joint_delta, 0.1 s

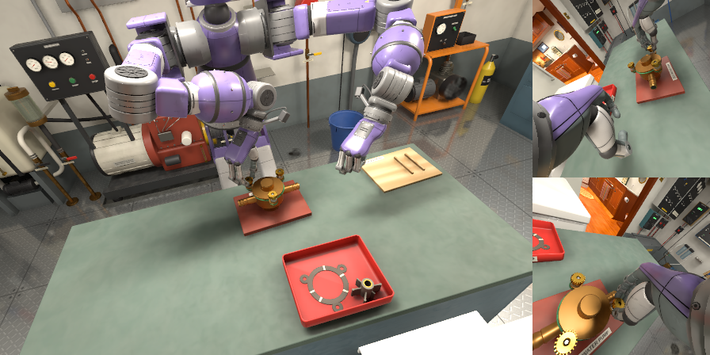R joints 118 12 -110 120 -107 108 -12, 384 -40 115, 2 1 -100, 53 -85 0, 15, tips 16 31 124, 24 63 125, 5 61 124, -10 43 56. L joints 126 67 -118 106 114 -40 -42, 471 225 122, 0 0 -100, -42 91 0, 16, tips 17 -25 107, 17 -68 108, 6 -43 74, -10 -40 66. Torso joints 434. Base. Camera 952 -94 607, -74 14 -66, 28 95 -12

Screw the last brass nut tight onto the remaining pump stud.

R526454479374688474690485t501520494i498490497m500492497r500500500 L498498499499501502499499t501500500i500501500m500500500r500500499 T501 B500500500
